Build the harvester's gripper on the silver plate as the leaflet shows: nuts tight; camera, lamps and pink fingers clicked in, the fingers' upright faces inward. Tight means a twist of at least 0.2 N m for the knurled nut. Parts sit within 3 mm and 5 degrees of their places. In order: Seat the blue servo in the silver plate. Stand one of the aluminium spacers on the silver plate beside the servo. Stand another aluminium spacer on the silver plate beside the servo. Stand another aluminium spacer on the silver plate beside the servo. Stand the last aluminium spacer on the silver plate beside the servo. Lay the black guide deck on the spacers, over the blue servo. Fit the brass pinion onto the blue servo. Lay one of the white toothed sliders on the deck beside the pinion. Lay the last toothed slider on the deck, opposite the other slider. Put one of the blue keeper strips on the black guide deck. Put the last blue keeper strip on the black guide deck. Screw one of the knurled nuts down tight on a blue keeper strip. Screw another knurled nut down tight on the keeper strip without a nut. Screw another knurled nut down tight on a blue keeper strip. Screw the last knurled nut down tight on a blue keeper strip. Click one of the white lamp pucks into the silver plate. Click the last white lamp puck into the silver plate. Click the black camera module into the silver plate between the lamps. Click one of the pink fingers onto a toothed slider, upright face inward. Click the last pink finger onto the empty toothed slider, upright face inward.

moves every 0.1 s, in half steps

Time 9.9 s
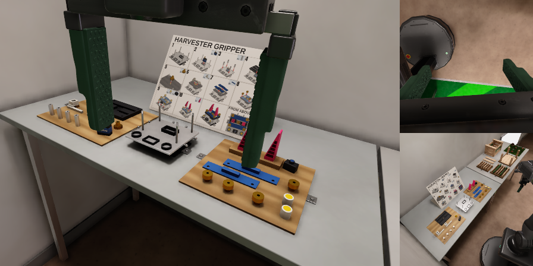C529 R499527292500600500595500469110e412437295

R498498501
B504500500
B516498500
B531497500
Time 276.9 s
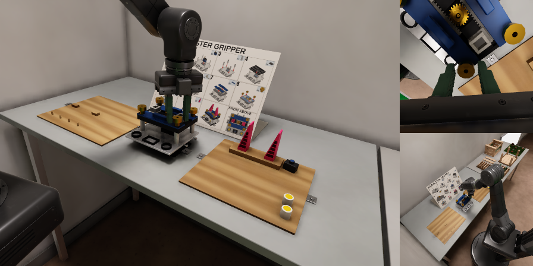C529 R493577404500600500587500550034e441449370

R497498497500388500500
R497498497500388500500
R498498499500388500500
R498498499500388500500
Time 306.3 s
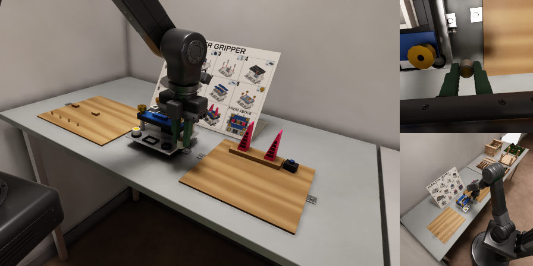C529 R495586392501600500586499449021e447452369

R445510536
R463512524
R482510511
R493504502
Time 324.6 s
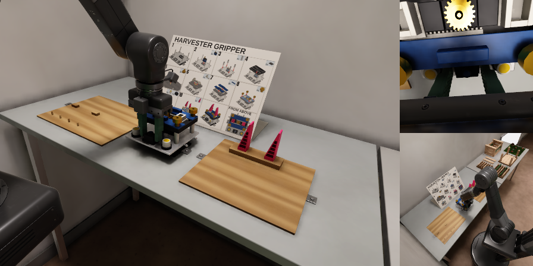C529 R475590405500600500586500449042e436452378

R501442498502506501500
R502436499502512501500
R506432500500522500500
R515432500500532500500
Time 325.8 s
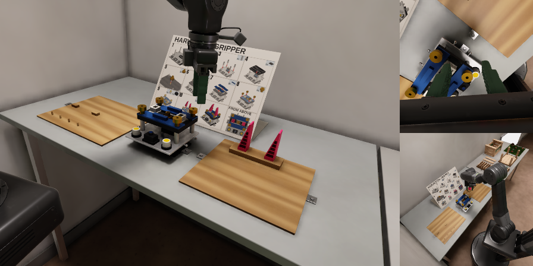C529 R509562406500600501516501401046e444450367

R599528505500558500500
R594534506501556498500
R584538505499552498500
R572540503499546498500
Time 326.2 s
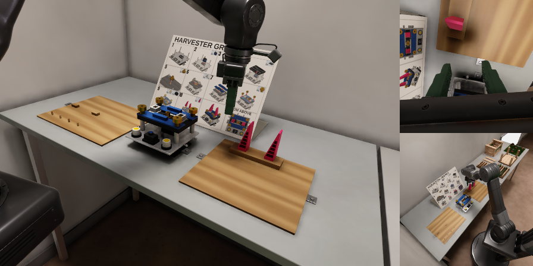C529 R529569408499600500474500404046e459461373

R562542502501540498500
R549540502502534499500
R533538502501522498500
R519532499501512498500
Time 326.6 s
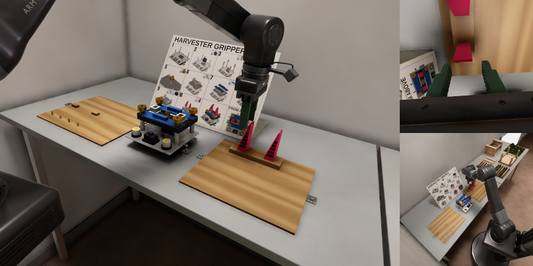C529 R541578408500600500451500413046e469470376

R506518500
R500504500
hold
hold
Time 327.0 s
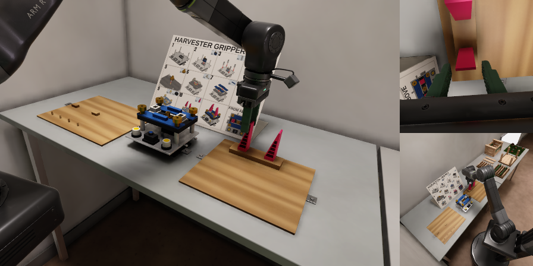C529 R542581408500600500449501414046e470472377

R498518499
R498536499
R498540499
R496532499
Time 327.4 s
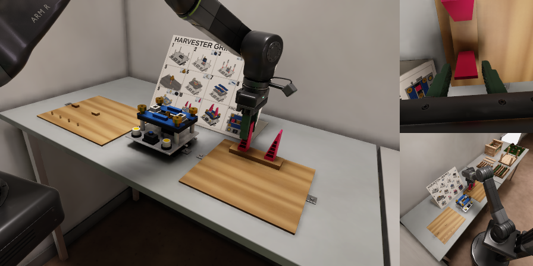C529 R542587409500600500449500414046e472475378

R496526499
R498520499
R499512498
R499506498
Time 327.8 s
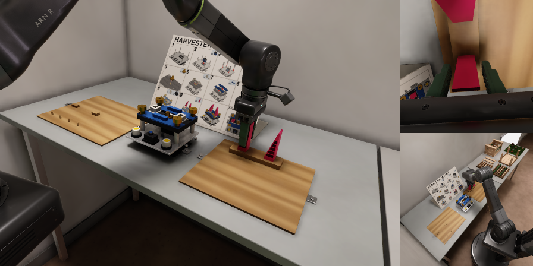C529 R542592409500600500449500414046e473477379

hold
hold
R496498499500500500460
R496498499500500500460
R498498499500500500460
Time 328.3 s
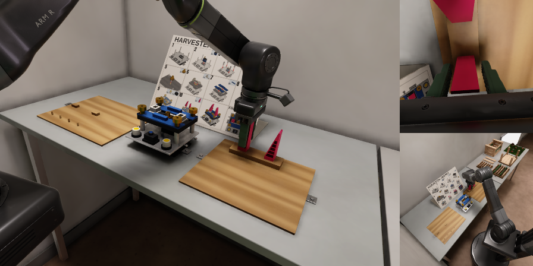C529 R542592408500600500449500414036e474477379

R498498499500500500464
hold
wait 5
R498478499
R496454499
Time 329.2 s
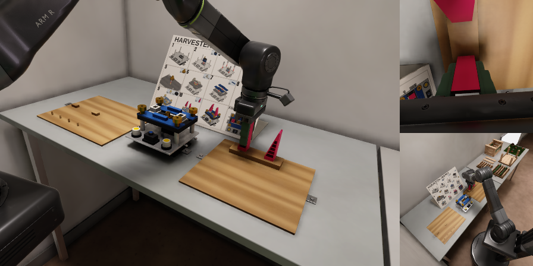C529 R542591409500600500449500414028e473477379

R485432502
R471420506
R448416511
R428420516
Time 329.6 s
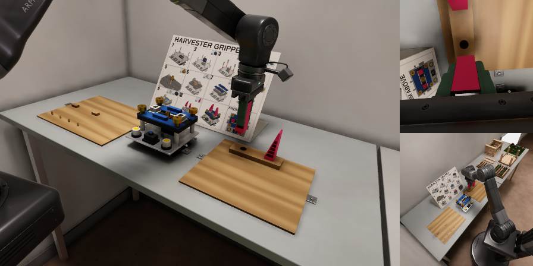C529 R536575410500600501449501414028e465467376

R412434521
R403448523
R398460525
R396468527
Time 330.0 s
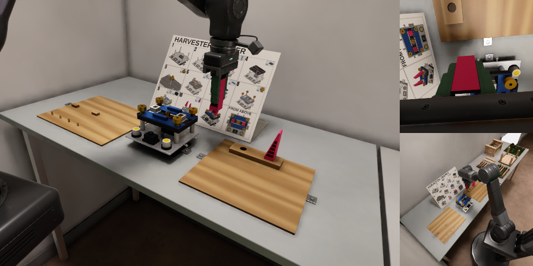C529 R516564415501600500449501414028e450455373

R394478526
R392484526
R391494528
R394502526
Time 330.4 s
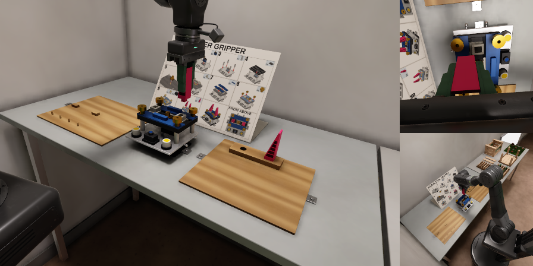C529 R494561421501600500449500414028e436448372

R405512523
R419518517
R444526512
R467528507
